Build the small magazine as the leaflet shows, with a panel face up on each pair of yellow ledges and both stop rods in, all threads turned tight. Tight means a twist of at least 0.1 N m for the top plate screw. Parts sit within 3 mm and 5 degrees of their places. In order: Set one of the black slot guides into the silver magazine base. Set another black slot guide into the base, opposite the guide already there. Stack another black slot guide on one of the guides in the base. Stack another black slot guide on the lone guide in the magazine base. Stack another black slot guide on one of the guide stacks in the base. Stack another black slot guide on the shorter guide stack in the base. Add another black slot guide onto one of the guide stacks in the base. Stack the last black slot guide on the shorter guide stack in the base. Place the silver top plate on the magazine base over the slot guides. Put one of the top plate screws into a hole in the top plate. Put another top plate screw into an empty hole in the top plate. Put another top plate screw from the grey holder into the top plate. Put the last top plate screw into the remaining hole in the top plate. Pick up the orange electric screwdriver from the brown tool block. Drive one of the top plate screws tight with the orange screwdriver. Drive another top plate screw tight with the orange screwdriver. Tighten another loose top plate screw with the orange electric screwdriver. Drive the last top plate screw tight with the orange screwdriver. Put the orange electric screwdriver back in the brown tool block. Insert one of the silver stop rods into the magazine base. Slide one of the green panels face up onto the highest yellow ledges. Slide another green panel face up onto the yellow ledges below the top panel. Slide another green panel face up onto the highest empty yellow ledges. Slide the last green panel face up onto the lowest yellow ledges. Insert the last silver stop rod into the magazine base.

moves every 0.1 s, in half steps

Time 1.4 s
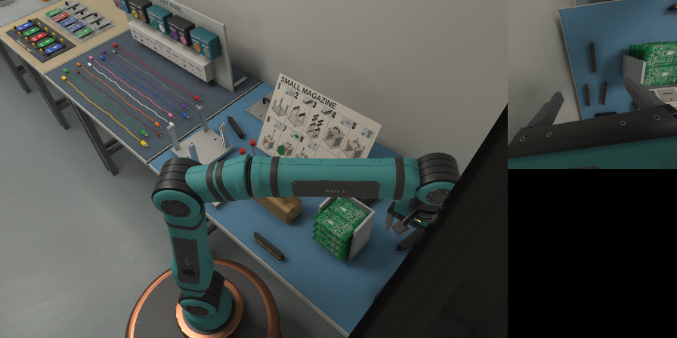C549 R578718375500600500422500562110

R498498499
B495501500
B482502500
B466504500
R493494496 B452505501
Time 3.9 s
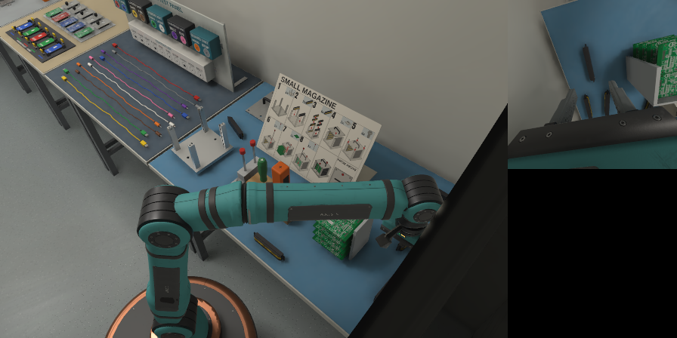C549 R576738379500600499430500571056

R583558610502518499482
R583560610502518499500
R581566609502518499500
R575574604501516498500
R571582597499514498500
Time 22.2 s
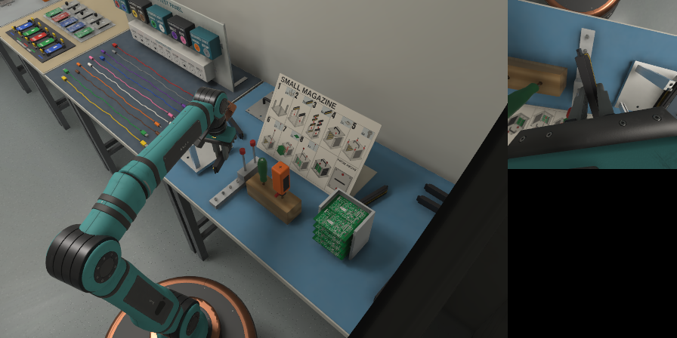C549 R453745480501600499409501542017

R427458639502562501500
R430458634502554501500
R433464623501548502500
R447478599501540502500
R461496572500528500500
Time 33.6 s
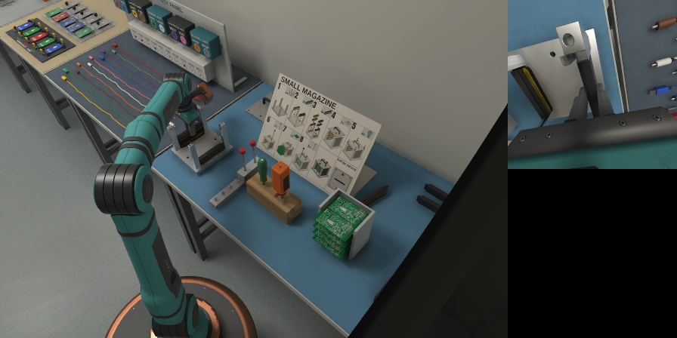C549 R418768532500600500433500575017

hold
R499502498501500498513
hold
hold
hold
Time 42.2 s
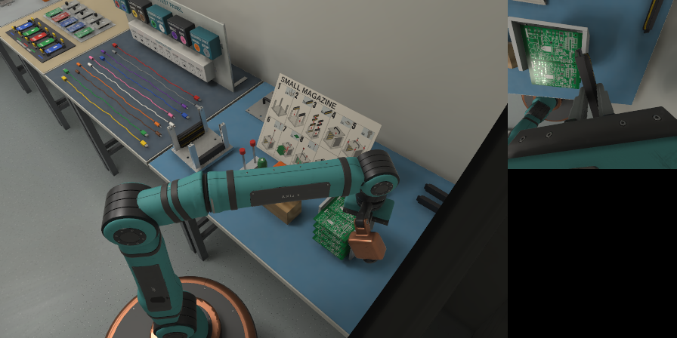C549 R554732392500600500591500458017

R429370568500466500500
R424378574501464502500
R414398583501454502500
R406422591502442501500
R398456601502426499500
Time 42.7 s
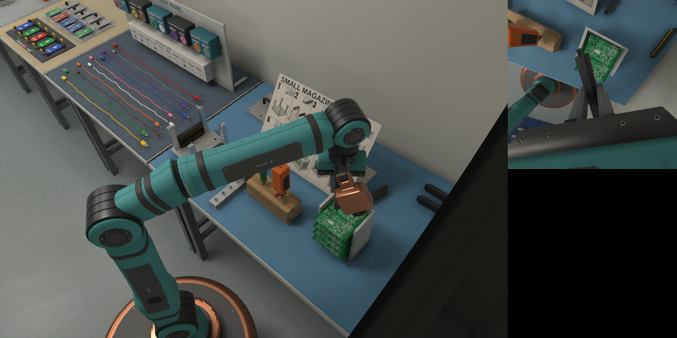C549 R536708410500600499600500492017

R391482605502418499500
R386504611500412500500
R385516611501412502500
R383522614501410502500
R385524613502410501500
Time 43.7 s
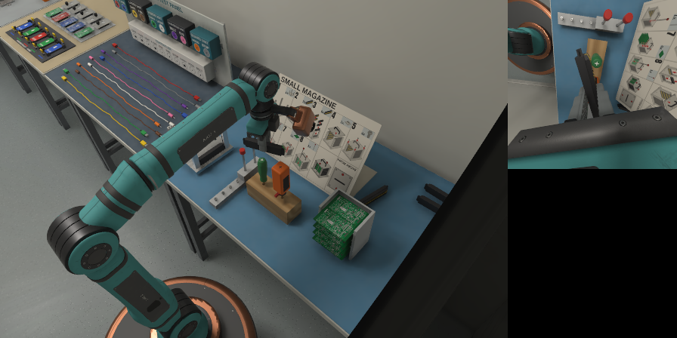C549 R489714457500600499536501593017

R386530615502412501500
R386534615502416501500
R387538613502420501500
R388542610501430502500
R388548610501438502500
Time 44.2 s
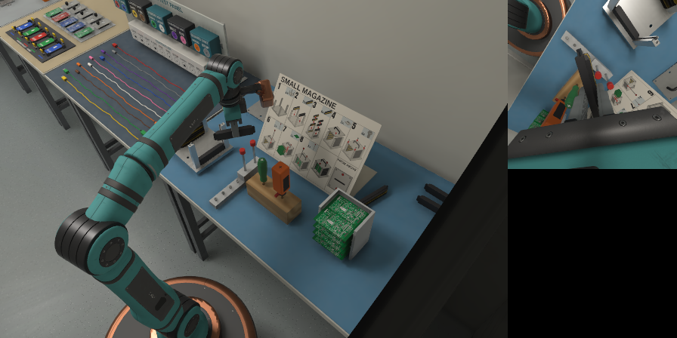C549 R468721479501600499483501599017

R388552610501442502500
R390554610502444501500
R394554607502446501500
R400552601502448501500
R416552582501458502500
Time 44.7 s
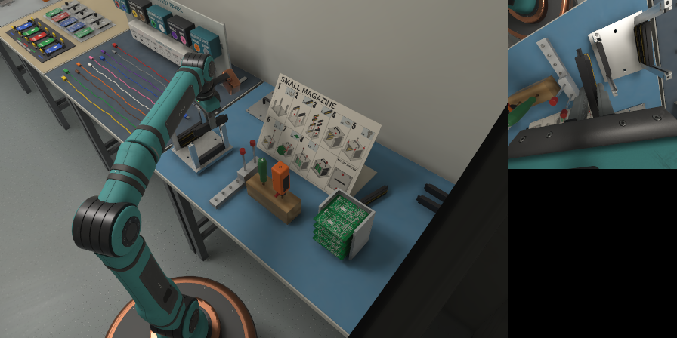C549 R446731501501600499445501584017

R439550560501468502500
R466550534501482502500
R485546514502492501500
R495532503
R499516498
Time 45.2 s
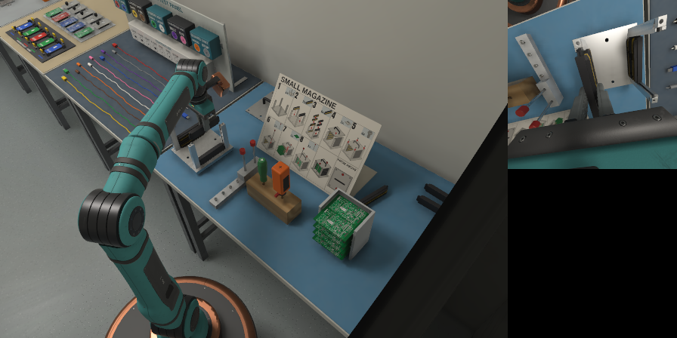C549 R438742510500600500434500575017

hold
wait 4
R501498498
R501498496
hold
R501498496
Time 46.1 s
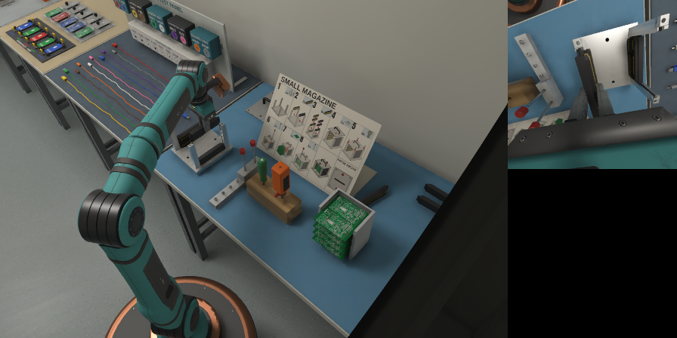C549 R438742509500600500434500575017

hold
hold
R499506498
R499516498
R499524498
R499528498
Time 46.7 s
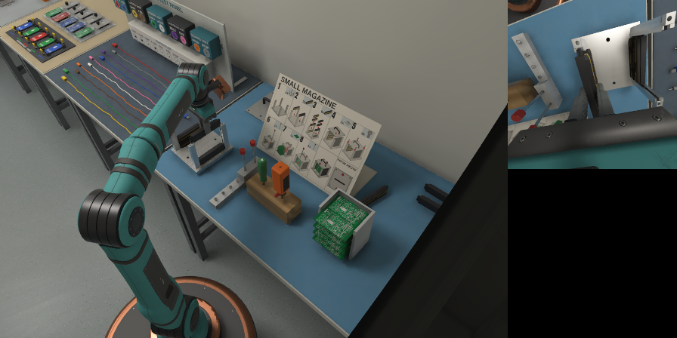C549 R438745509500600500434500575017

R499538498
R499552498
R499570498
R501582498
R501580498
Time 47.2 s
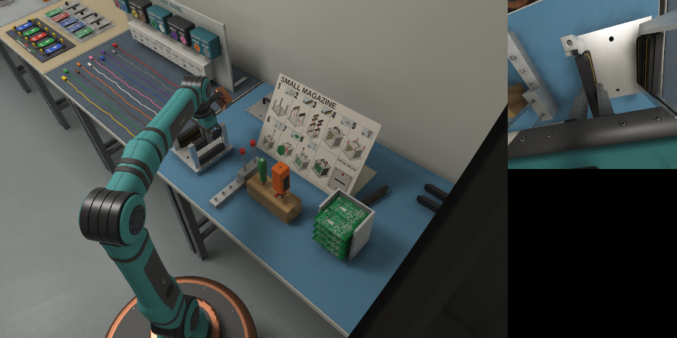C549 R438759509500600500434500575017

R501568498
R499550496
R499534496
R501520496
hold
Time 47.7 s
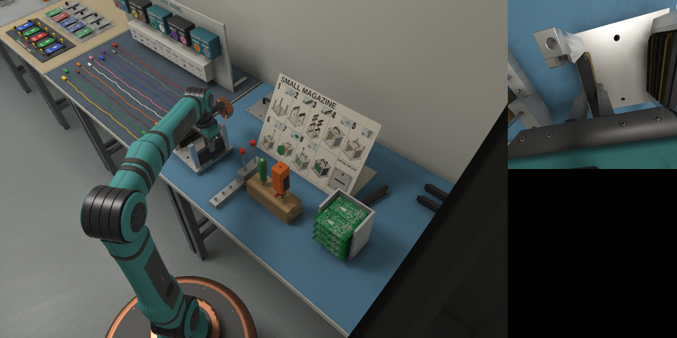C549 R438768509500600500434500575017

R501502498
hold
hold
R501502498500500500513
hold
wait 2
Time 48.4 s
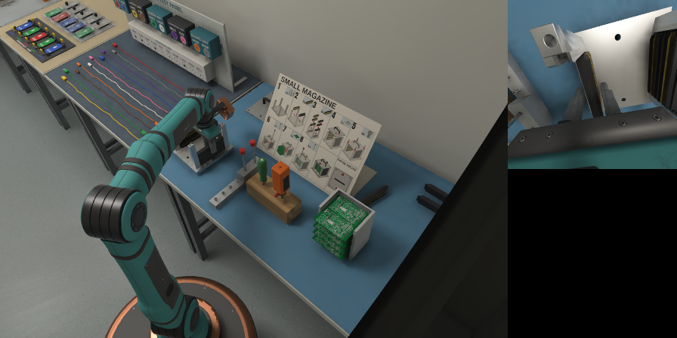C549 R438769509500600500434500575030

R499488498
R499472498
R501444498
R505408495
R524388488
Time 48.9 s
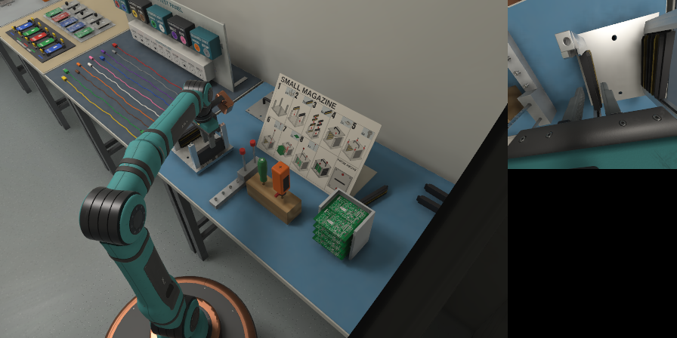C549 R439759509500600500434500575030

R552384478502502499500
R584394467
R609404457502504501500
R622412451502504501500
R627418448502504501500
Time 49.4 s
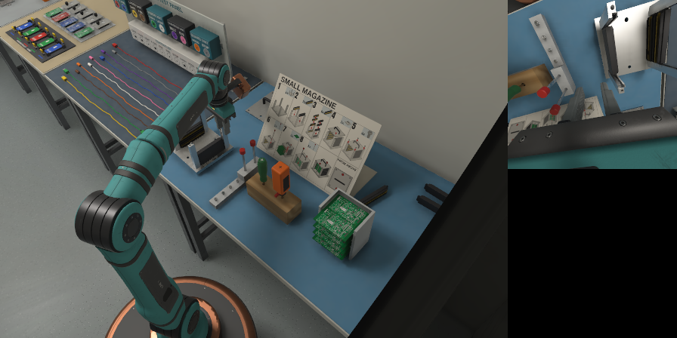C549 R455740503499600502435498576030

R631426447502504501500
R637436445502504501500
R640450444502504501500
R644466443502504501500
R646480443502504499503
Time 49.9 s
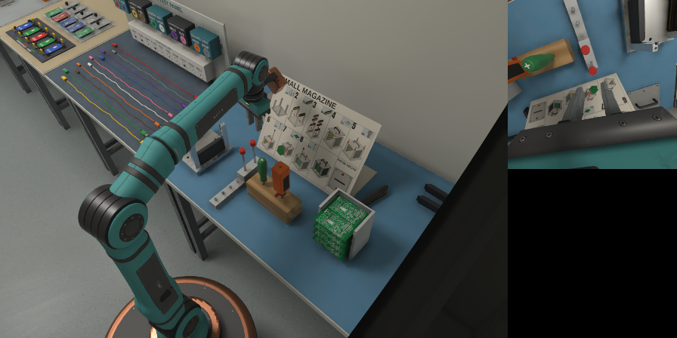C549 R486726491497600504437495578030

R650490442502504499500
R650496442502504499500
R650498440502504501500
R648502442502504501500
R648500440502504501500
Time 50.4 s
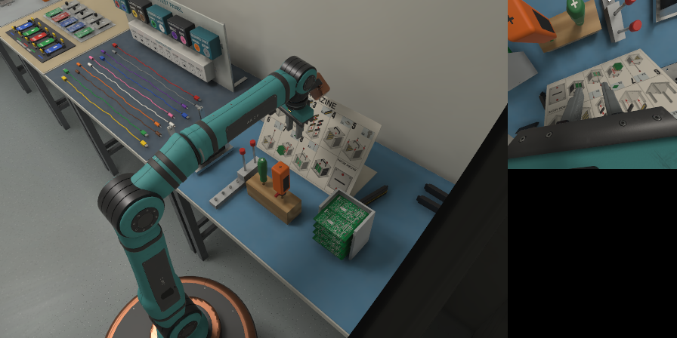C549 R518726479496600507440492579033

R650500442502504501503
R650500442502504501500
R650500442502504501504
R648500442502506501500
R646500443
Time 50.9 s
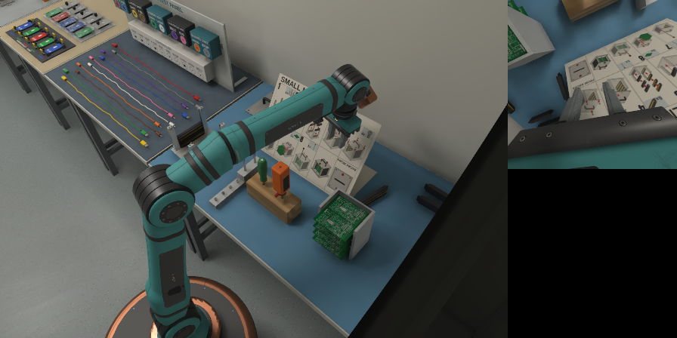C549 R549726467494599509443489581037

R646500443502504501500
R644506443502504501503
R642518444504504501500
R625544450504506501500
R601578461504506501500
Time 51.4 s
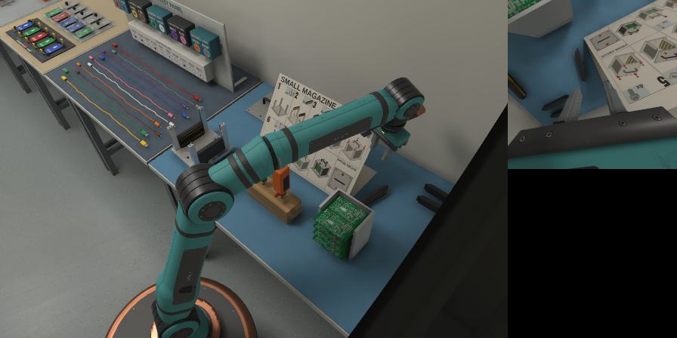C549 R579730455493599512446486583040

R570610473502506501500
R536634486502504501500
R513642494502504501500
R498640501502504501500
R496620501
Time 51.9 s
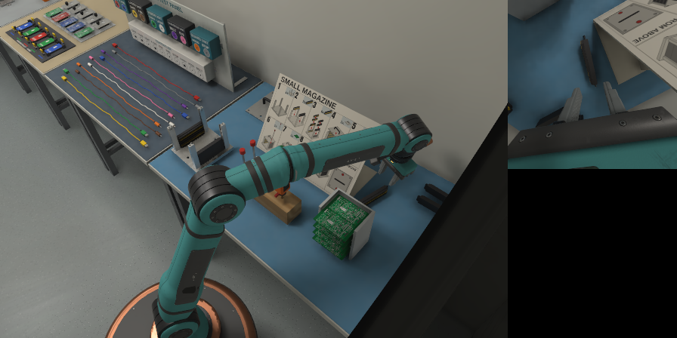C549 R586755453491599514449483584040

R496592501
R496556501
R496526501
hold
hold
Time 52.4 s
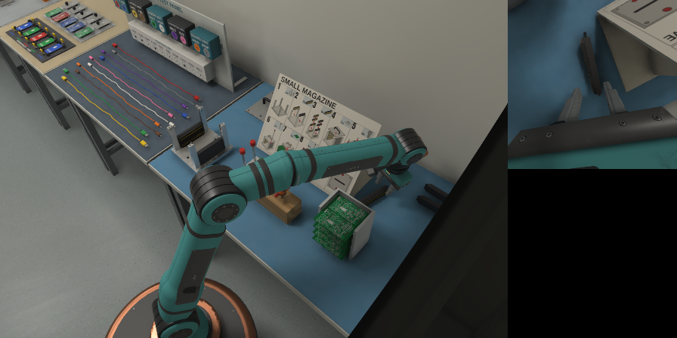C549 R586769453491599515449483584040

hold
hold
hold
R496496501
R494496502
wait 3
R496510501
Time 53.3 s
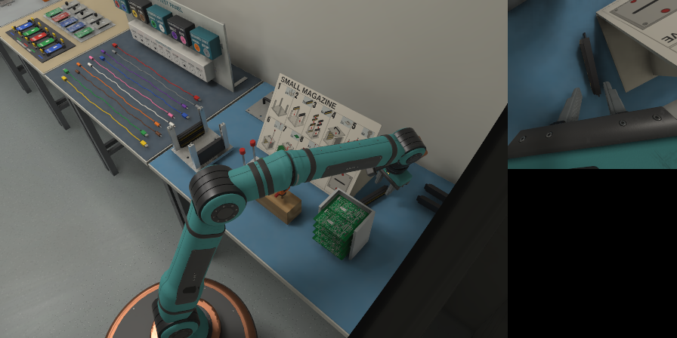C549 R585768453491599515449483584040

R495524503
R493542506
R492552508
R494550508
R493540506
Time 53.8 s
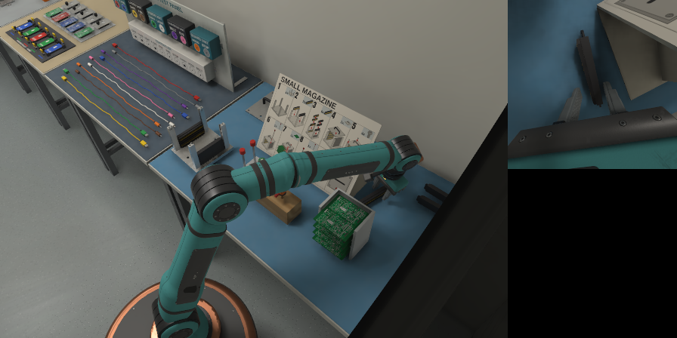C549 R584778455491599515449483584040

R495522503
R496508501500500500460
hold
R498496501
hold
R498494501
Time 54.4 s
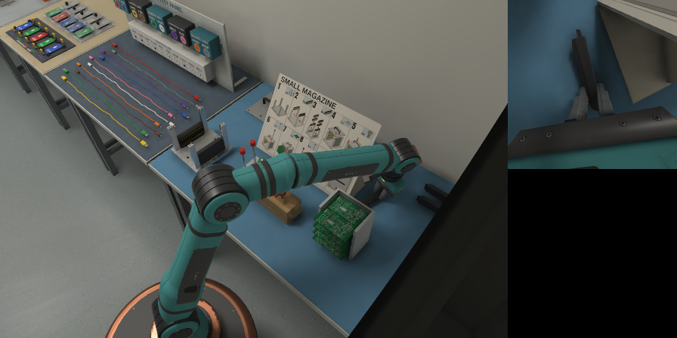C549 R584780455491599515449483584017

R498480499
R499458496
R499418496
R501384496
R499356498499498498500
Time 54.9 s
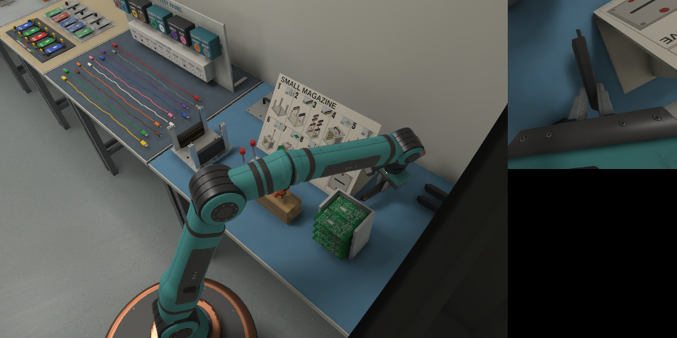C549 R584767455491599515449483584017

R499342498498496499500
R498336499
R496334501498496499500
R485338506
R469346514498496499500
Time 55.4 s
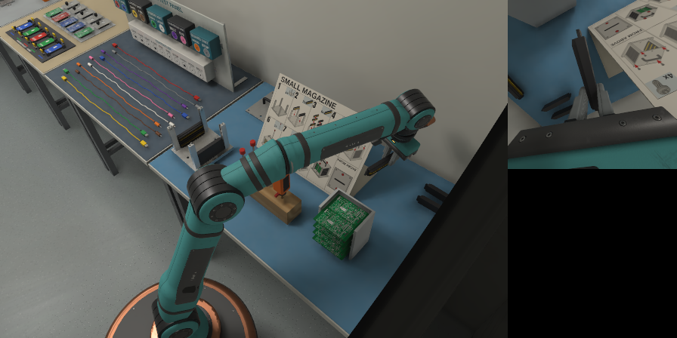C549 R584733455492599513447485583017

R437374529497496497500
R406408543497496497500
R377450557497496497500
R362482565498496499500
R355504571498496499500
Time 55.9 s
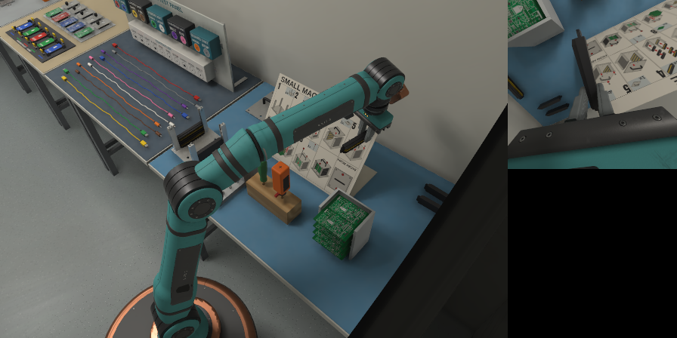C549 R563719465494599510444488582017

R353512572498496499500
R352514572498496499500
R351514570498496499500
R353516570498496499500
R353516570498496499500
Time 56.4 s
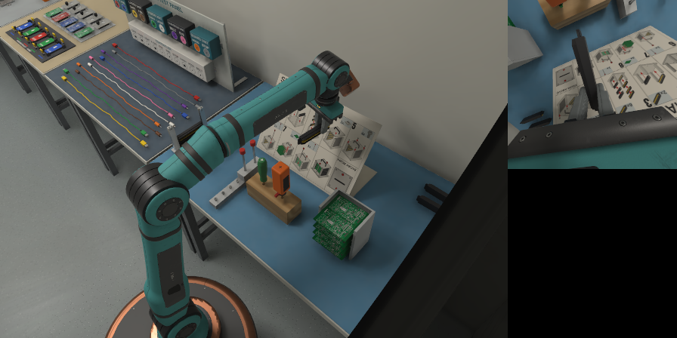C549 R532723480495600508441491581017

R353514572
R353514572498496499500
R353514572
R353514570498496499500
R353514570
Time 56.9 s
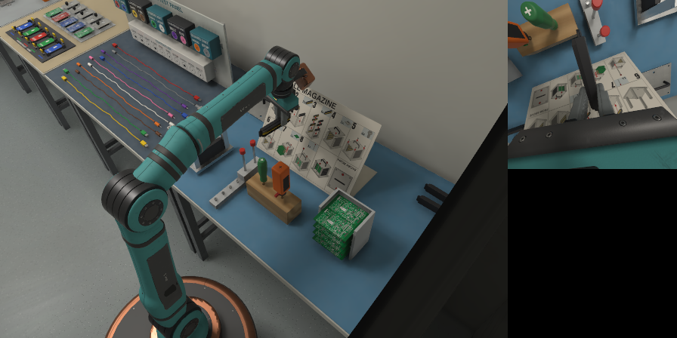C549 R502727496497600505439494579017

R353514570498496499500
R353516572498496499500
R353516572
R353514572498496499500
R353514572
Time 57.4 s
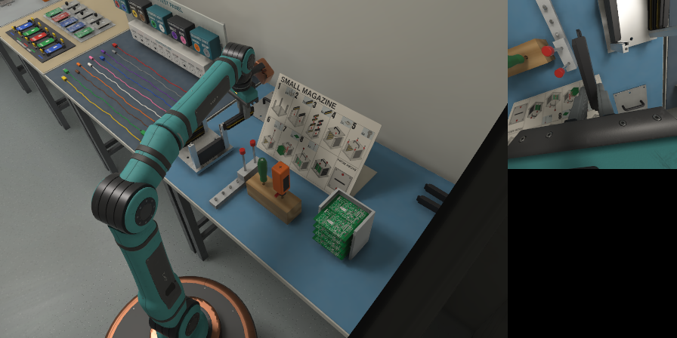C549 R471730511499600503437497578017

R353512572498496501500
R353512572498496501500
R355512571498496501500
R355512571498496499500
R359510568
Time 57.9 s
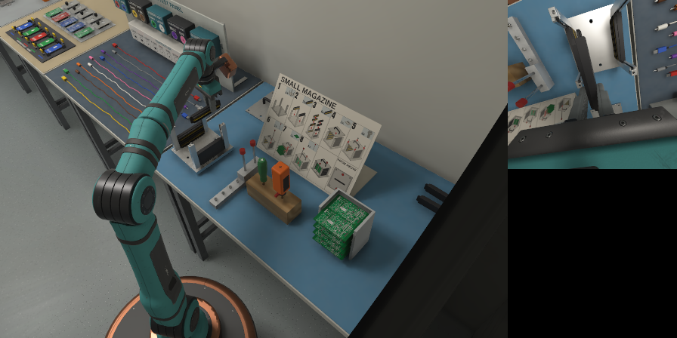C549 R441733526500600501435499576017

R366510566498496501500
R392514553
R421522539
R456532522500498500500
R479536508
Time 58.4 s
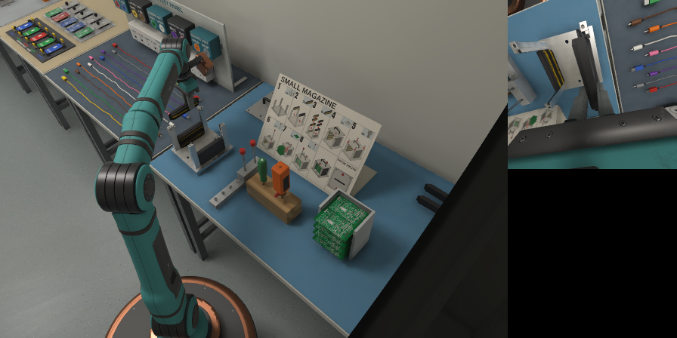C549 R422738535500600500433500575017

R494528500500500500500
R499514498
hold
hold
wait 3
R503498495
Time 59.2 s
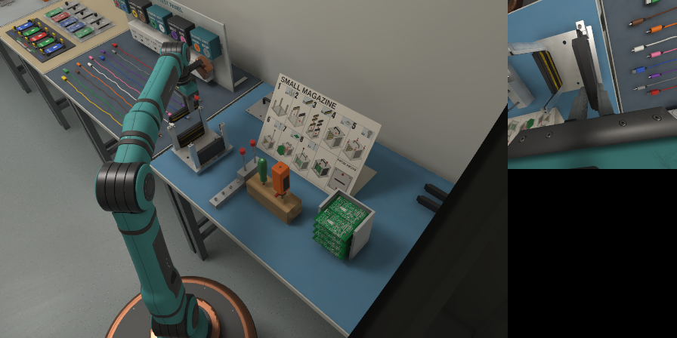C549 R422741536500600500434500575017

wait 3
R501496498
hold
hold
R499506496502500501500
R499516496
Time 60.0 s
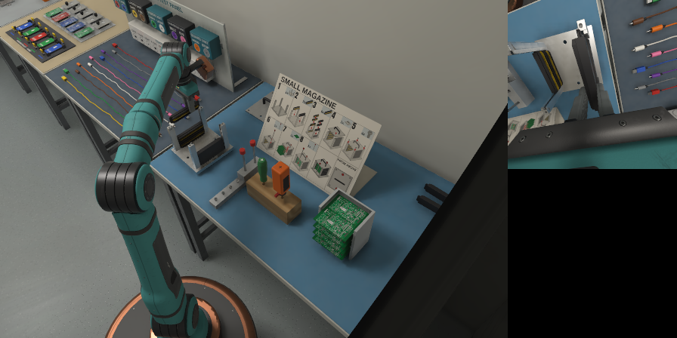C549 R422742535500600500434500575017

R499524496
R501528496
R501540496
R501552496
R499560498
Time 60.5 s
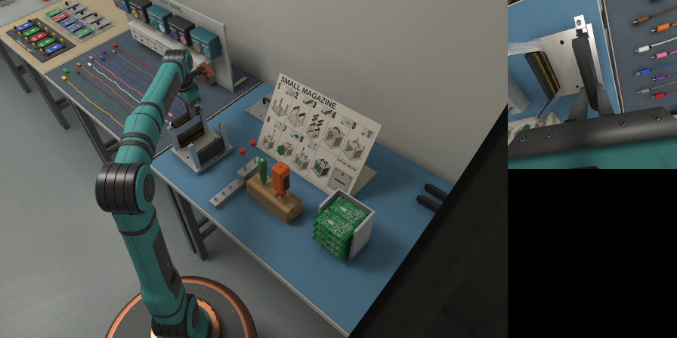C549 R422749535499600501434499575017

R499562498
R499552498
R499538498
R499520498
R499508498
